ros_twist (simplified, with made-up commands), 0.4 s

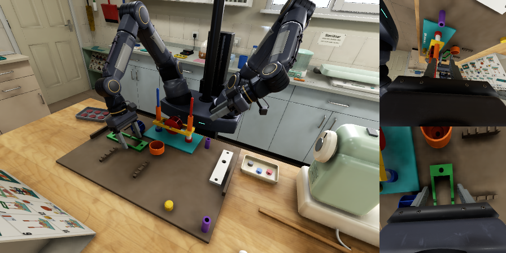R 511 -121 28, 0 35 -94, 100 -2 0, 72. L 388 168 179, 19 -69 -69, 96 26 1, 33. Base. Camera 935 299 491, -77 -31 -56, -42 90 7

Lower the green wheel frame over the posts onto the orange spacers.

right_twist: {linear: {x: 0.001, y: -0.001, z: -0.003}, angular: {x: 0.00, y: 0.00, z: -0.02}}
right_gripper: {position: 0.032}
left_twist: {linear: {x: 0.000, y: 0.000, z: 0.000}, angular: {x: 0.00, y: 0.00, z: 0.00}}
left_gripper: {position: 0.033}
cmd_vel: {linear: {x: 0.000, y: 0.000}, angular: {z: 0.000}}
